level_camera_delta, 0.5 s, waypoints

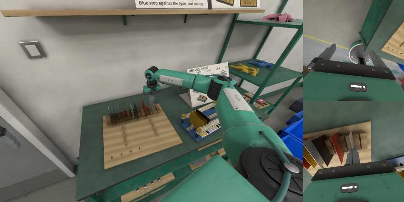R 4 513 650, 0 100 0, 94 0 33, 0. L -507 361 185, 0 100 0, 85 0 53, 110. Base. Head -32 38. Camera 625, 0 62 78, 100 0 0

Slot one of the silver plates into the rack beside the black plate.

R540409486500497500500 L500500499500500500500 B500500500
